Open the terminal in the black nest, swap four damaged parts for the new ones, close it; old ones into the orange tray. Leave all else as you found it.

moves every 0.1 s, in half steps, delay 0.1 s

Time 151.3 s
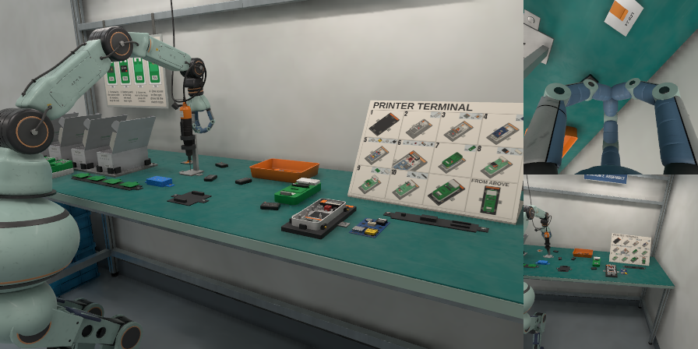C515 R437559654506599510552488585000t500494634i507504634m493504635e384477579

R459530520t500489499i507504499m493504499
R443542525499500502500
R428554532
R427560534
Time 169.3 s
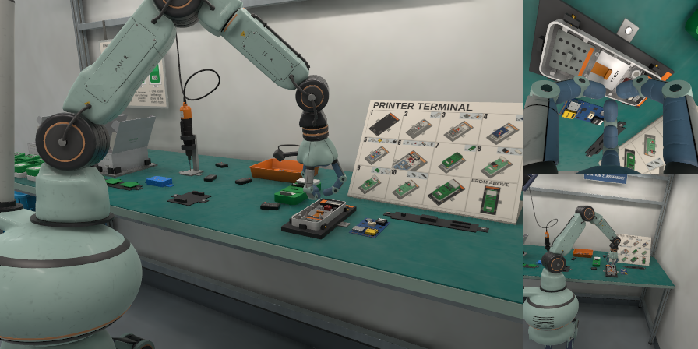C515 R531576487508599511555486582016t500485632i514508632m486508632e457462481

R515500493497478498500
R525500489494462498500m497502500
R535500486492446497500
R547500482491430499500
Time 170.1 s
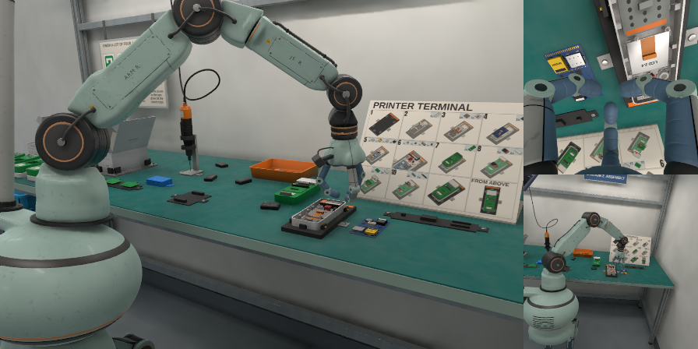C515 R545576481504600506483495598024t500480632i517510632m483510632e467471479

R552508478493418500500
R546516481492428501500
R539522483494440501500
R527524490497460500500
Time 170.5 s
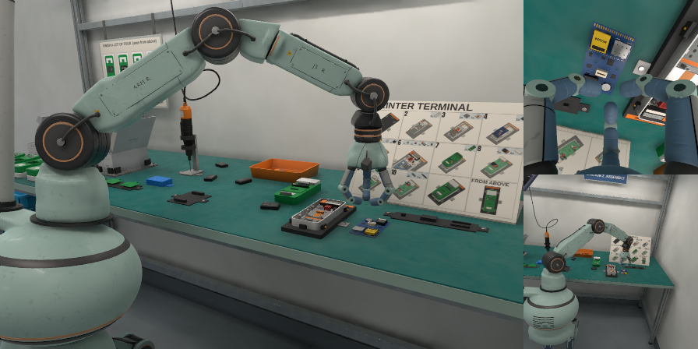C515 R558579476500600501426499567024t500480633i517510632m483510632e476483477

R515524493498478499500
R506516499498490499500
hold
hold
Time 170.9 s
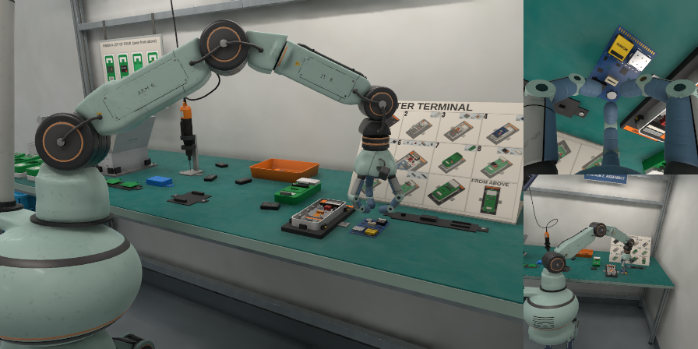C515 R561582475500600500416500555024t500480633i517510632m483510632e480489476

hold
R500510500500502500500
R500522500500504500500
R500530500500506500500
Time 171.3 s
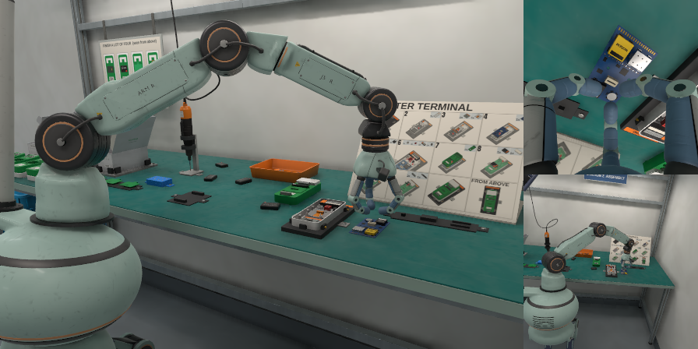C515 R561584475500600500417500555024t500480633i517510632m483510632e480489476

R502530501
R502522501
R500514500
R500510500
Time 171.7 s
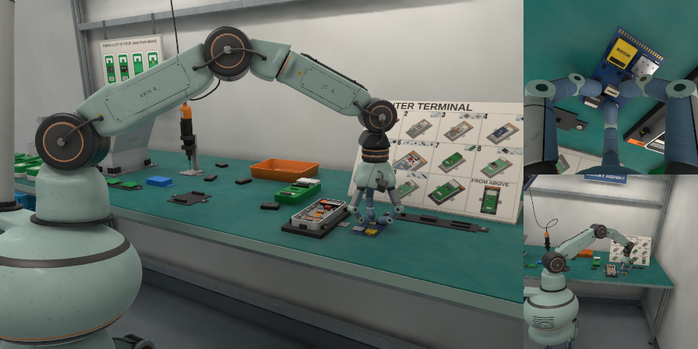C515 R561590475500600500418500557024t500480633i517510632m483510632e481492476

R500508500
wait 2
R500500500
hold
Rt500505500i496498500m504498500
hold
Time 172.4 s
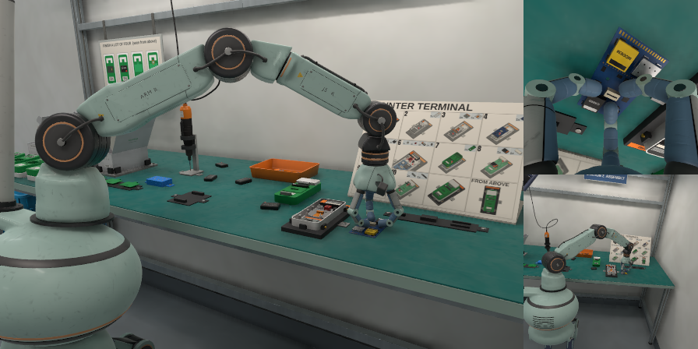C515 R561591475500600500418500557024t500480633i517510632m483510632e482493476

Rt500505500i496498500m504498500
Rt500504500i496498500m504497500
Rt500504500i496498500m504497500
Rt500504500i496498500m504498500
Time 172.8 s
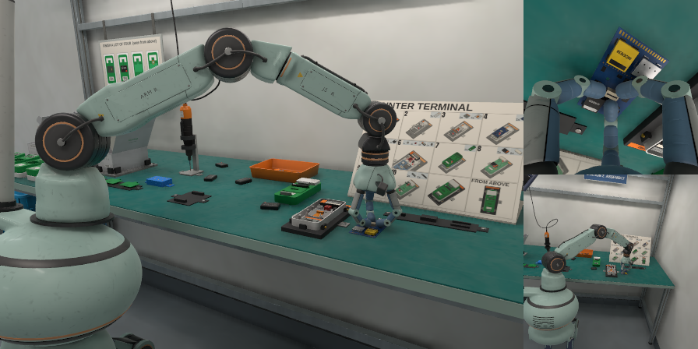C515 R561591475500600500418500557014t500485633i513508632m487508633e482492476

Rt500505500i500499500m502499500
Rt500501499i497498498m503499498
Rt500503497i493496495m507496495
Rt500505495i491495493m510494492
Rt500504497i492497495m508495494
hold
Ri492498495m509495494
Ri491498494m509495493
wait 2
Ri490498494m510495493
R500496500m510495492
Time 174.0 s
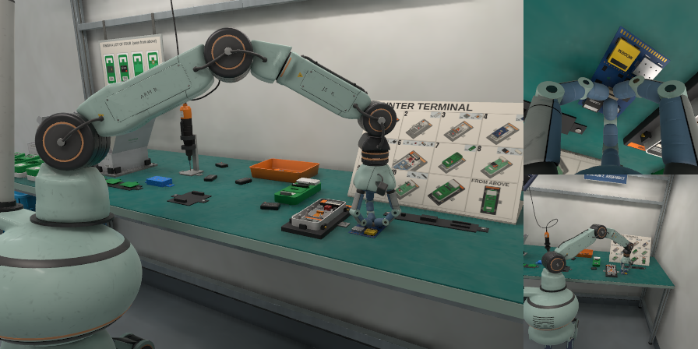C515 R561591475500600500418500557009t500489632i512505633m488506633e482492476

R500490500
R500480500t500504497i490498493
R500472500i489498493m511495492
R499456502
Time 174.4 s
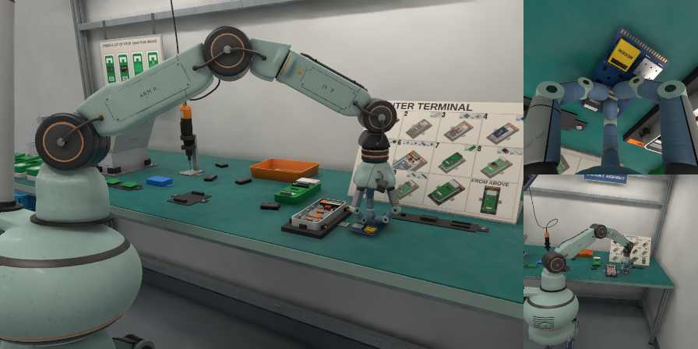C515 R561589475500600500418500557009t500489632i512505633m488506633e481491476

R500442503m511494491
R502448501501500498500
R500464500t500505497i488498492
R500482500
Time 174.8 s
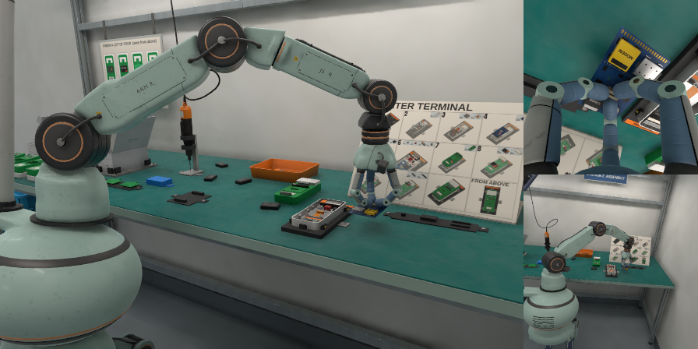C515 R561578476501600500418501557009t500489632i511505633m488506633e478486476

hold
hold
R488500504
R473500507
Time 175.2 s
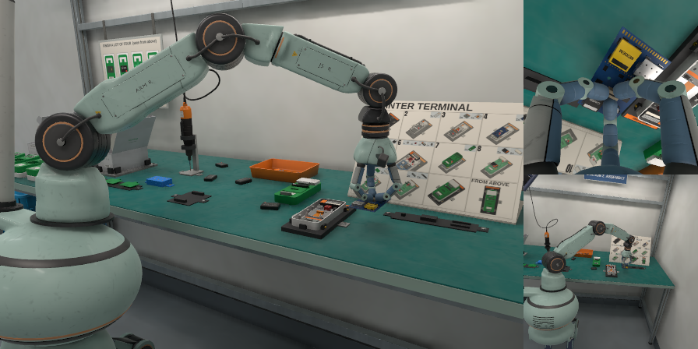C515 R561576476501600500418500557009t500489632i511506633m488506633e478486476

R452500512499498502500
R433500518499496502500
R415500526500496500500
R404504528500496503500
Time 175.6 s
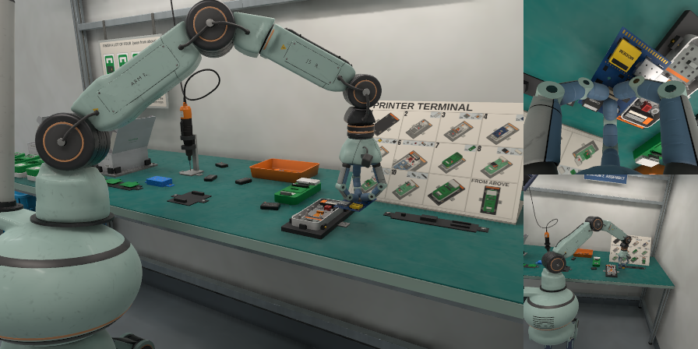C515 R551576478500600500417500556009t500489632i511506632m488506633e472477478

R414512525500496503500
R432518520499496502500t500504498i487499492m512495491
R457524511
R482524504
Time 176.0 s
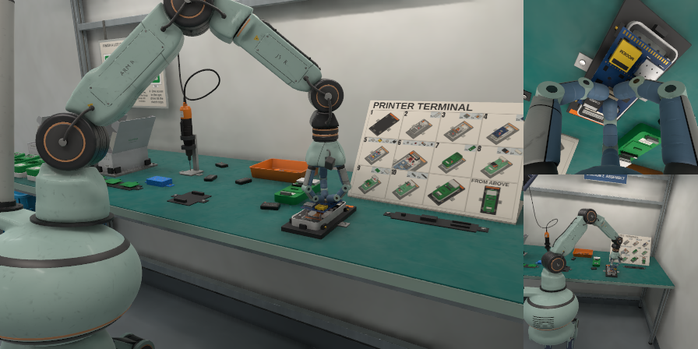C515 R532578483500600500415500553009t500489632i511506632m488506633e461466482

R497516500
hold
hold
hold
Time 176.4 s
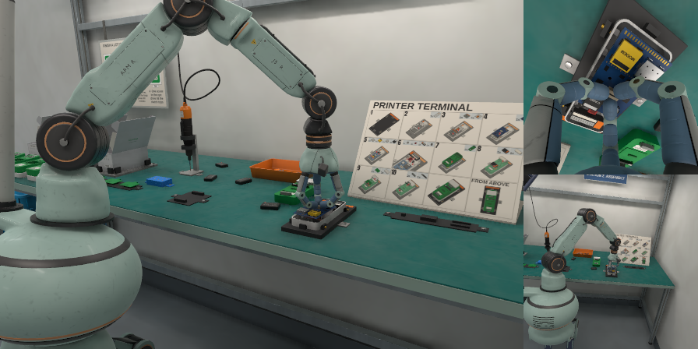C515 R530582484500600499415500553009t500489632i511506632m488506633e461466483

R500502500500498500500
R502506501500494500500
R502510501
R500512500
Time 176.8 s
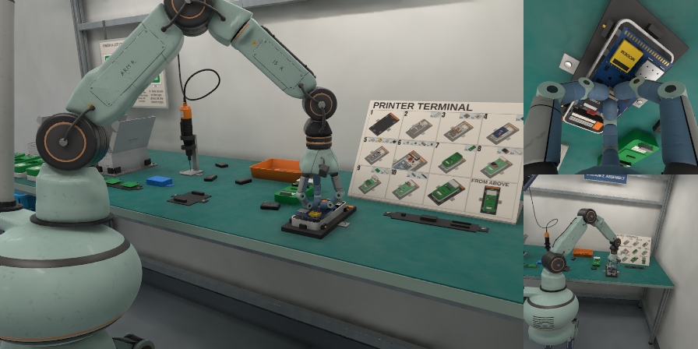C515 R530583484500600499414500551009t500489632i511506632m488506633e462467483

R500510500500498500500
R500510500t500503498m513495490
R500508500
R500500500
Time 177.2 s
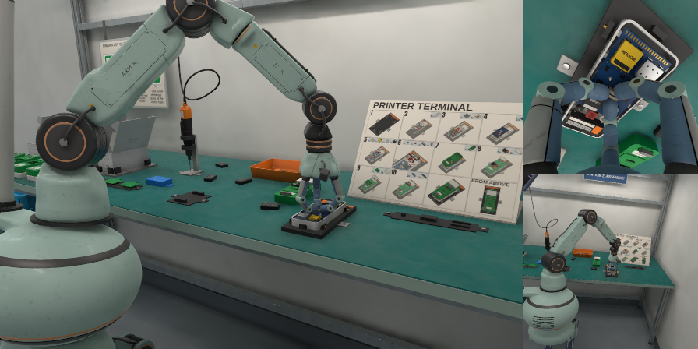C515 R530585484500600500414500550009t500489632i511506632m488506633e463468483

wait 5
Rt500502499i490497493m512496491
Rt500501500i495500498m505498497
Rt500499500i501500500m499500500
Rt500497500i503502500m497501500
Rt500495500i505503500m495503500
Rt500492500i506504500m494504500
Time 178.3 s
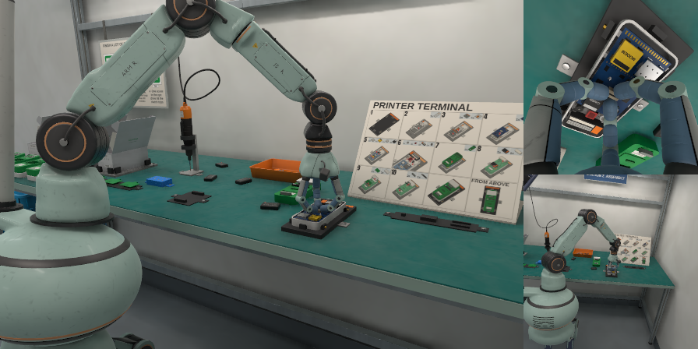C515 R530584484500600499414500550010t500488632i512506633m487506633e463468483

Rm497503500
hold
Rt500498501
hold
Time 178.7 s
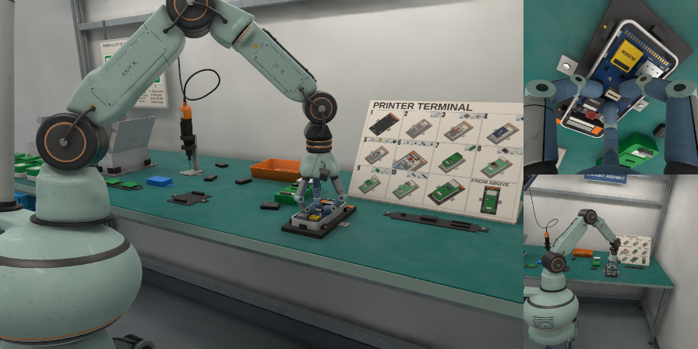C515 R530585484500600499414500550024t500480632i517510633m483510633e463468483

hold
R500496500
R500490500
R500480500
R500470500
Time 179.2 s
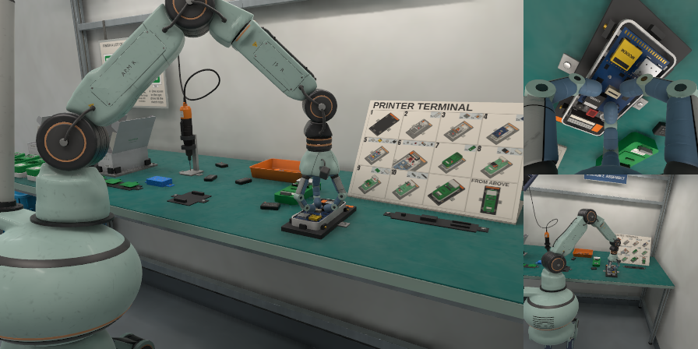C515 R530583484500600499414500550025t500480633i518510633m483510633e462467483

R500466500
R500470500
R500480500
hold
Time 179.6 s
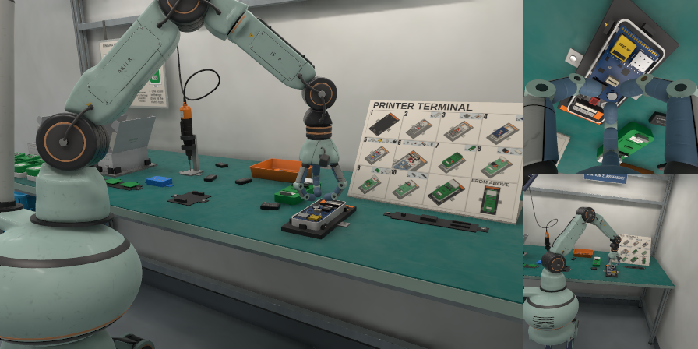C515 R530576484500600500414500550025t500480633i518510633m483510633e459464483

hold
hold
R497500515t500491500i508504500m492505500
R495500528500502500500t500486505i518510511m482511511
R493500537t500475512i523513512m476514512
